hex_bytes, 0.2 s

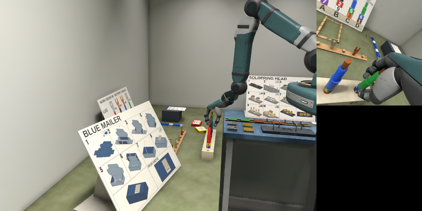R 281 429 1320, -8 100 -4, -68 -2 73, 24, tips 15 27 125, 25 67 125, 7 66 125. Base. Camera 1339, 0 25 97, 100 0 0

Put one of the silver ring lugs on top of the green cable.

800800800800800800B3F7FF80C7FC800800800800800800800800800
